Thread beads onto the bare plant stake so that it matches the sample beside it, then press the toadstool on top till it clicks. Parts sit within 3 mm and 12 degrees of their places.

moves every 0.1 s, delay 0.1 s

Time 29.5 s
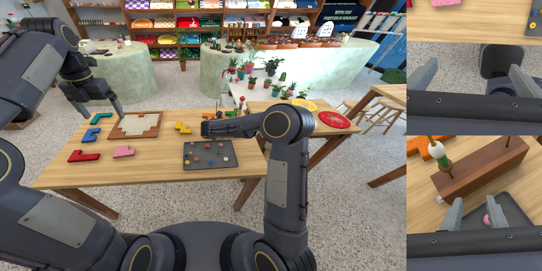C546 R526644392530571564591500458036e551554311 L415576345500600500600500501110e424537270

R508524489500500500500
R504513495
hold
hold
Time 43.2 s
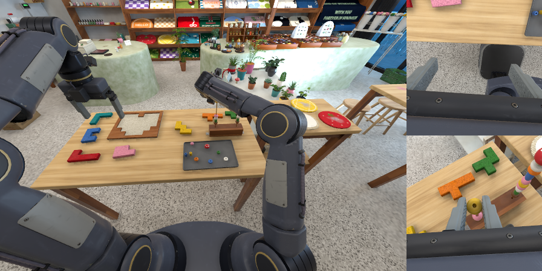C547 R522601414530570564591500458023e549555312 L415575345500600500600500501110e424537270

R501513499
R501528499
R502540499
R501542499
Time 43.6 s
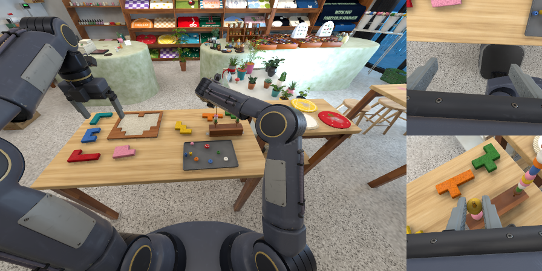C547 R522609414530570564591500458023e549556313 L415576345500600500600500501110e424537270

R501534499
R501524499499500501514
R501512499499500501513
hold
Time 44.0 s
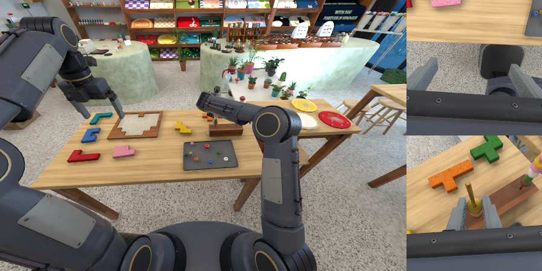C547 R522623414530571564591500458025e549559315 L415575345500600500600500501110e424537270

hold
hold
R501499499
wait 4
R494499485
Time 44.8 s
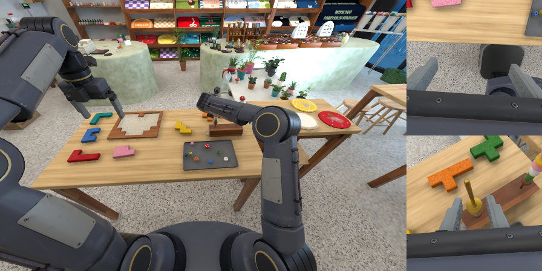C547 R522623414529571564591500458036e549559316 L415575345500600500600500501110e424537270

R487501472500499500496
R476507467500498500500
R469516469500497500500
R463525475500495500500
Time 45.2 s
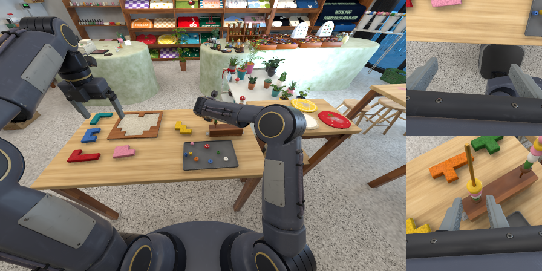C546 R516624406528571564591500459036e548555312 L415575345500600500600500501110e424537270

R462529480500494500500
R463530483500494500500e479511508
R463531483500494500500e478513508
R465533484500494500500e477515508
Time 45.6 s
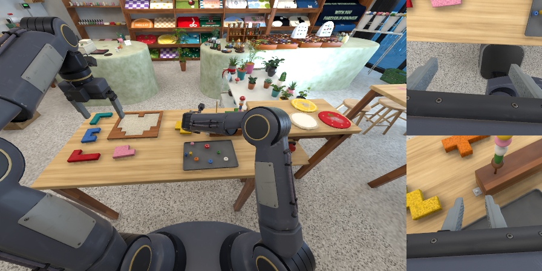C547 R500636397523571567594500467032e539557313 L415576345500600500600500501110e425537270

R467535485500494500500
R476532488500496500500
R486526492
R494515496
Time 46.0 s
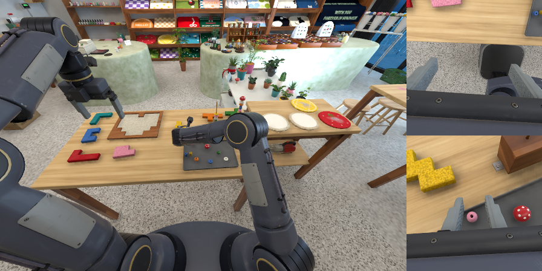C547 R487650391519571568597500474032e529564316 L415576345500600500600500501110e425537270

hold
hold
R501499499
R501501499
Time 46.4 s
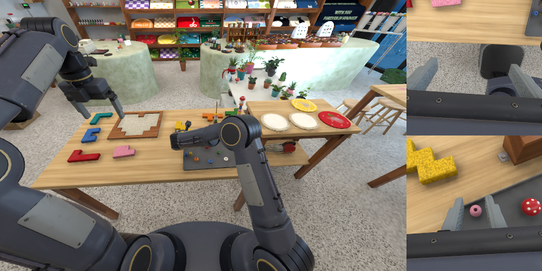C547 R485655390518571568597500474032e527566317 L415576345500600500600500501110e425537270

R501508499
R501516499
R501519499
R501516499
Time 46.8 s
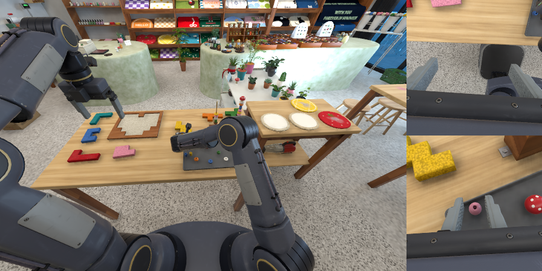C547 R485660390518571568597500474032e526568318 L415576345500600500600500501110e425537270

R501509499
hold
hold
R501499499500499500483
hold
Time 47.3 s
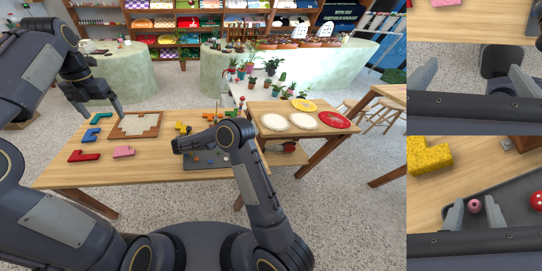C547 R485663390518571568597500474032e524570319 L415576345500600500600500501110e425537270

hold
hold
hold
hold
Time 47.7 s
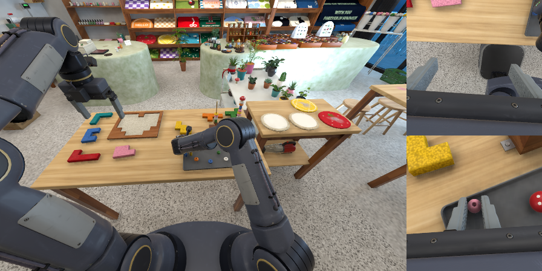C547 R485663390518571568597500475021e525570319 L415576345500600500600500501110e425537270

hold
R500499499500500501492
hold
R501499499
hold
R501497499
R501485499
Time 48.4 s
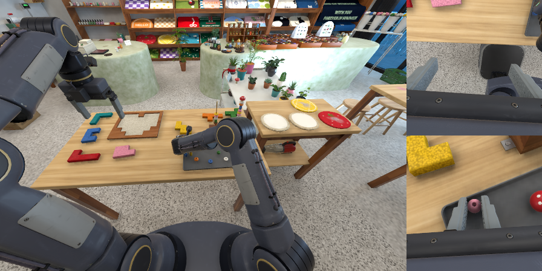C547 R485663390517571568597500475021e525570319 L415576345500600500600500501110e425537270

R502470500
R507460502500501500500
R512455504500502500500
R519454508500503500500
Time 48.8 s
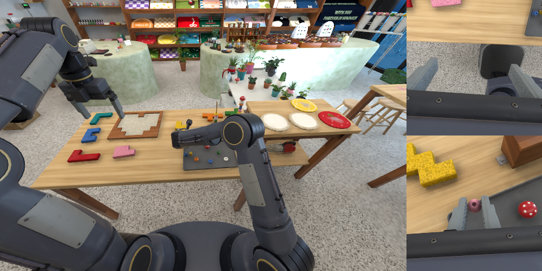C547 R486650391518571568597500474021e528564316 L415576345500600500600500501110e425537270

R524457510500504499500
R527458512500504500500e523488494
R527458512500504500500e523489495
R529458512500505500500
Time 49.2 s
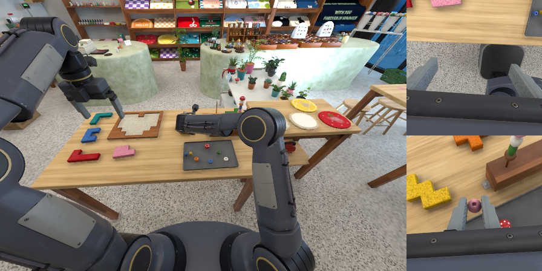C547 R496631395522571567595500469021e538557312 L415576345500600500600500501110e425537270

R527459511501504500500
R527459511501504500500
R528458512500504500500
R527459513500504500500
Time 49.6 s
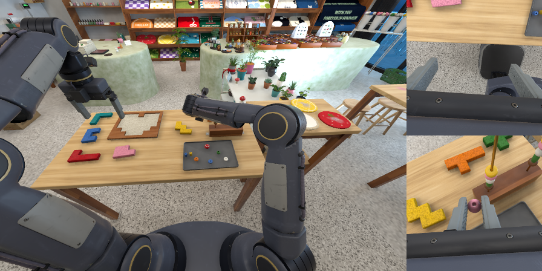C546 R508614401526571566593500463021e546552309 L415576345500600500600500501110e424537270

R526460514500504500500
R521469513500503500500
R516478512501502500500
R509488507
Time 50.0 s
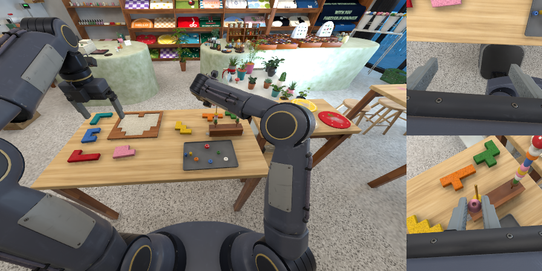C547 R518599407529571564591500459021e549551308 L415576345500600500600500501110e424537270

hold
hold
hold
R503500505
R506500511
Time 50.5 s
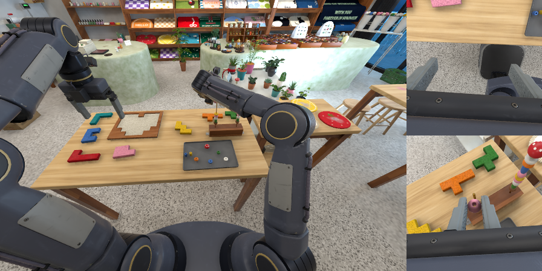C547 R519597408529571564591500458021e550551308 L415576345500600500600500501110e424537270

R507501513
R506501511
R504502506
R502503502
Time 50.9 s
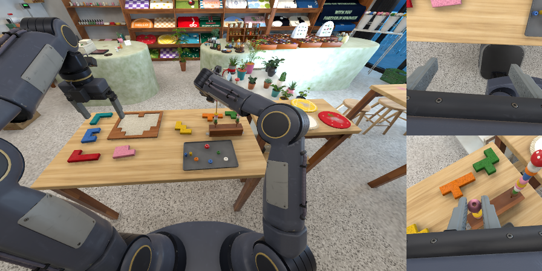C547 R521598413529571564591500458021e549554311 L415576345500600500600500501110e424537270

R501503500
R501504499
R501503499
hold
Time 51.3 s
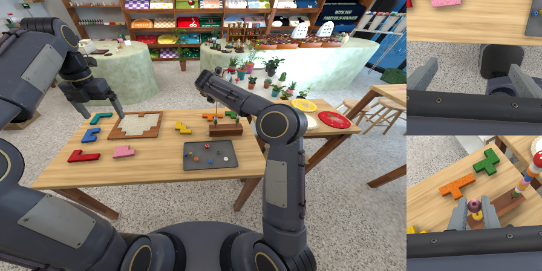C547 R521600414529571564591500458021e549555312 L415576345500600500600500501110e424537270

hold
hold
R501512498
R501525499
R502535500
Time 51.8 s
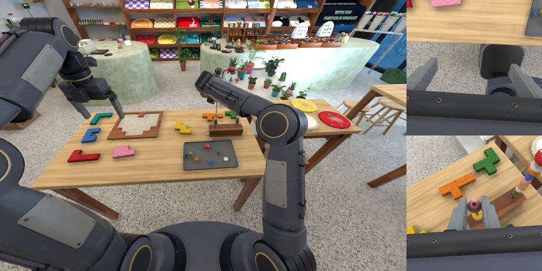C547 R521602414529571565591500458021e549555312 L415576345500600500600500501110e424537270

R502537500
R501531499
R501522499500500500515e500508507
R501510499500500500511
